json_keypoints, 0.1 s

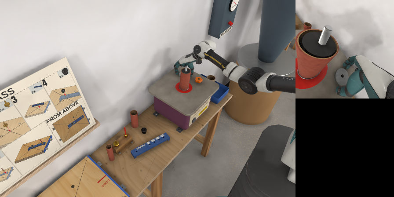R 655 -382 208, 0 0 -100, 97 26 0, 66, tips 15 6 124, 24 87 125, 6 88 126, -10 40 66, -21 39 60. Base. Camera 176 601 1099, 43 -55 -72, -81 -59 -2
{"arm": {"points": [654.5, -381.1, 328.1, 613.1, -392.6, 208.0, 696.5, -370.4, 208.2], "thumb": [15.2, 6.1, 124.2], "index": [24.2, 87.4, 125.4], "middle": [6.4, 87.5, 125.6], "ring": [-9.7, 40.1, 66.0], "little": [-21.4, 38.9, 59.6]}, "base": [0.0, 0.0, 0.000]}

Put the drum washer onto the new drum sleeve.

{"arm": {"points": [654.4, -381.0, 324.4, 613.2, -392.7, 204.3, 696.8, -370.4, 204.6], "thumb": [15.4, 6.3, 124.2], "index": [24.2, 87.2, 125.4], "middle": [6.4, 87.7, 125.5], "ring": [-9.7, 40.1, 66.1], "little": [-21.2, 38.9, 59.6]}}
